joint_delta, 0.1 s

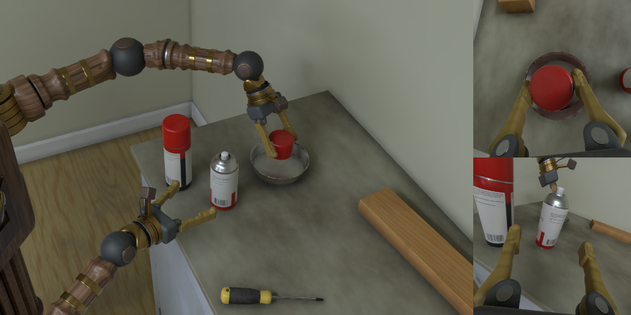R joints 63 4 110 87 42 22 18, 515 230 90, 39 92 -10, 92 -39 1, 100. L joints 105 55 78 54 -68 -63 153, 647 483 89, 52 -21 -83, -37 -93 0, 65. Torso joints 349. Camera 864 -582 1071, -21 69 -69, 94 33 4

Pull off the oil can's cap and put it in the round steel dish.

R500500500500500500500500 L479506498508507527493486
